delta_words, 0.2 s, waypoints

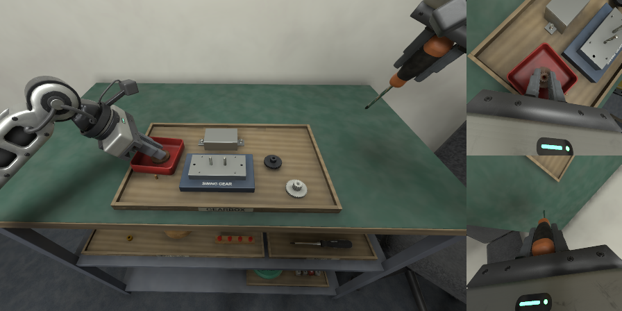R 299 138 336, 9 87 49, -69 -30 66, 29. L -180 339 339, 49 83 27, 48 0 -88, 17. Base. Head 3 46. Camera 376, 0 72 69, 100 0 0

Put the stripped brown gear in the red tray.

R right 0 close 10 L open 15 B500500500
